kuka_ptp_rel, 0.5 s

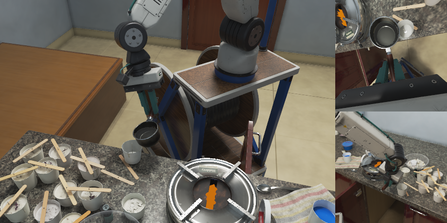R joints 80 18 117 26 49 -55, 396 -512 130, 33 8 -94, -64 -71 -28, 16. Camera 1007 -814 666, -67 40 -62, 50 86 0

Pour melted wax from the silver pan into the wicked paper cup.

GRIP(0.0)
